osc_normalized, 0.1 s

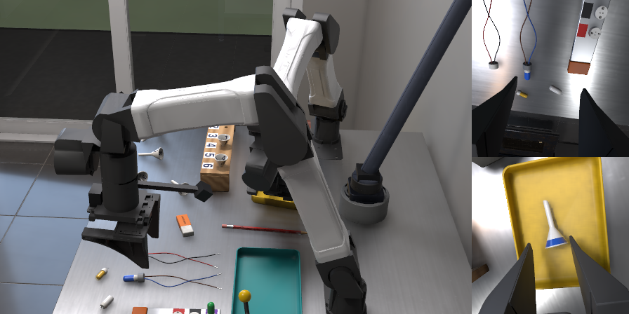R 177 -55 42, -5 -39 -92, -98 18 -2, 45. L 396 294 117, 3 -3 -100, 6 100 -3, 75. Camera 211 1195 851, 4 -85 -52, -100 -5 1

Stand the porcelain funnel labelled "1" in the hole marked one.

[0.031, -0.008, 0.067, 0.059, -0.062, -0.087, -0.19, 0.000, 0.000, 0.000, 0.000, 0.000, 0.000, -1.00]
